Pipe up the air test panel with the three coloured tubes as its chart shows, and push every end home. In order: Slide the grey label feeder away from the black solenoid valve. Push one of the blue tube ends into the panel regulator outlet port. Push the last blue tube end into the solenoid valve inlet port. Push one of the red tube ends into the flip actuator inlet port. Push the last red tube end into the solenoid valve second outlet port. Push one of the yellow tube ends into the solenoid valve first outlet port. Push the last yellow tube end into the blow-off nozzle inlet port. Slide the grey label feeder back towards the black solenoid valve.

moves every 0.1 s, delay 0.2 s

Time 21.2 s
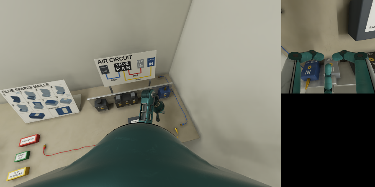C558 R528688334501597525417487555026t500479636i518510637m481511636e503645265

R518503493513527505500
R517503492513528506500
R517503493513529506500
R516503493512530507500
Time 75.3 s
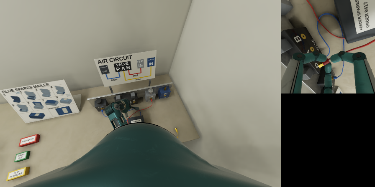C558 R474691339494597522432512428013t500486637i514508633m488507636e496647256

R525520518503504500500
R519526513501502500500
R512530509500501500500
R505531505500500500500
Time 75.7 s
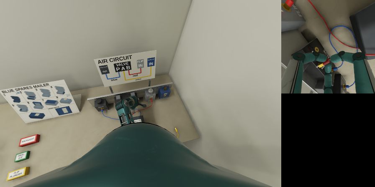C558 R485698348495597526427514433013t500486637i514508633m488507636e496646259

R501528502499500501500
R500519501
R500509501
R500503500
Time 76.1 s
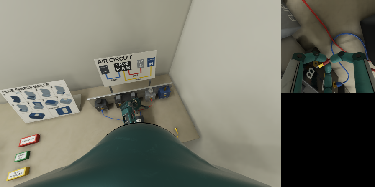C558 R487710350494597524427512433013t500486637i513508633m488507636e496646261

hold
hold
R499500502500499499500
R499501504
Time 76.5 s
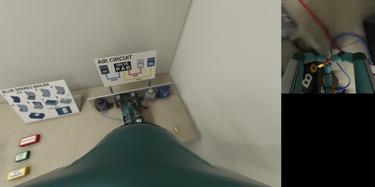C558 R487712350494597524427512433013t500486637i513508633m488507636e496646262

R499500506
R499500506
R499499505501500500500
R499499504503500500500
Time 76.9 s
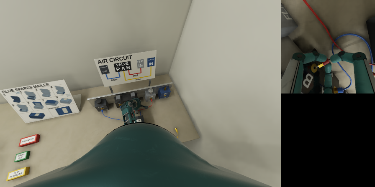C558 R487712352494597524428513432013t500486637i513508633m488507636e495646264

R499497503505500501500
R500494502508500502500
R500492503510500502500
R499492503510500503500
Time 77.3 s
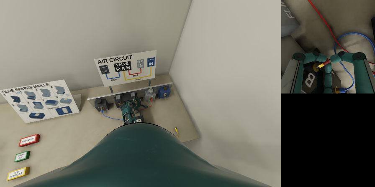C558 R487711353494596529427515433012t500486637i513508633m488507636e496646261

R499493504510500503500
R499494505509500502500
R498494507507500501500
R497494509505500501500
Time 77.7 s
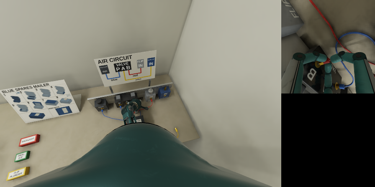C558 R487710353491591541427522436013t500487637i514508632m487507637e498647256

R497493512504500501500
R496493514
R496492514t500506496i498499501m509495494
R496491514
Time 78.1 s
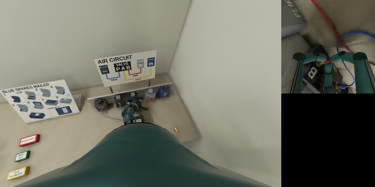C558 R487709354490589545426524437014t500486637i515509632m487507638e497647256

R496490514
R496489514
R496488514
R497488513
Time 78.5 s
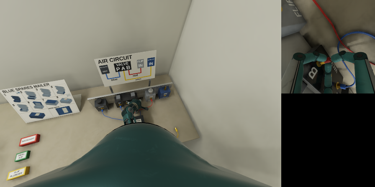C558 R487709355491589545427524436014t500486638i515509633m488507638e497647257

R498492508
R500498501
R500500498t500508494i498499501m510494492
R500500498
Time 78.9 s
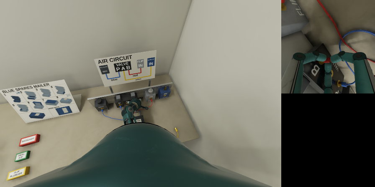C558 R487708355490588546427525437014t500485638i514508632m487507639e498647255

Rt500507495i500500502m508495493
Rt500505496i502501503m507496495
Rm506496495
R500499499t500503497i503502503m504498496
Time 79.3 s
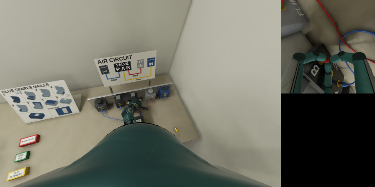C558 R487708354490588547426525437013t500485639i513508632m487508639e498647254

R500497498t500497498i504502504m498501497
R501491496t500494499i505503504m495503497
R501484493499500500500t500493499i505503504m495503498
R502475487498501499500t500496499
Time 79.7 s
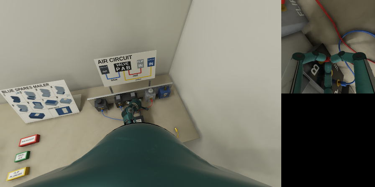C558 R487706353490588547426525437018t500483637i515509635m486508636e498647253

R501467481498502498500
R496462473497501499500
R489463465495500500500
R482473457492499501500
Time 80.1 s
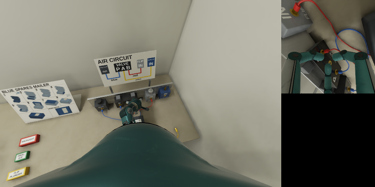C558 R487693345492589544426524438026t500479636i518511636m482511636e500647246

R478485451489498503500
R475493447487498504500
R473498445487498505500
R473500445488498505500
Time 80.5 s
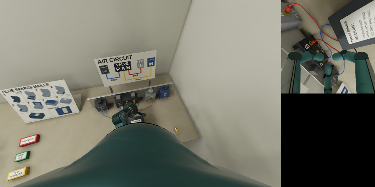C558 R478684324488594531426513434026t500479636i518511637m482511636e505647239

R474500445489499505500
R473500445489499506500
R473501445490499507500
R474505447490498507500
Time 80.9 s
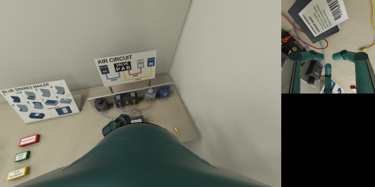C558 R466684300481597516427497431026t500479636i518511637m482511636e512646237

R474510449490497506500
R476519453491497503500
R479527457492498501500
R484528467494499500500
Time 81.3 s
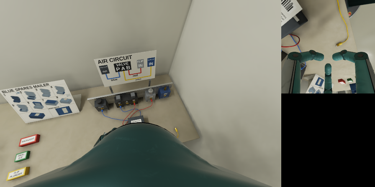C558 R455689277474596503430483430026t500479636i518511637m482511636e518645240

R488523478496500500500
R493513488498501500500
R498504496
hold
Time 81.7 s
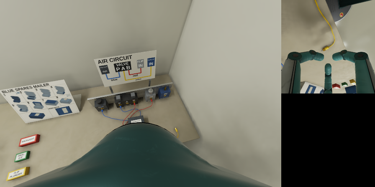C558 R450698266474597498430480431026t500479636i518511637m482511636e518646244

hold
hold
R496510499502499497500
R493521499505498493500
